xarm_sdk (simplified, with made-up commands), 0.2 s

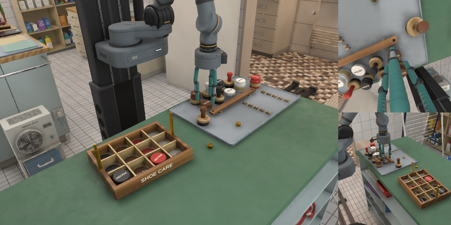R 444 121 66, 0 0 -100, 36 -93 0, 61. Base. Camera 1102 -609 602, -66 53 -53, 65 76 -5
arm.set_servo_cartesian([443.8, 121.0, 66.5, -179.8, 0.1, 20.8])
arm.set_gripper_position(403)
base.move(0.0, 0.0, 0.0)

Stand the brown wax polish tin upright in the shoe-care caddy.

arm.set_servo_cartesian([444.5, 119.8, 55.5, -179.8, 0.1, 20.8])
base.move(0.0, 0.2, 0.0)
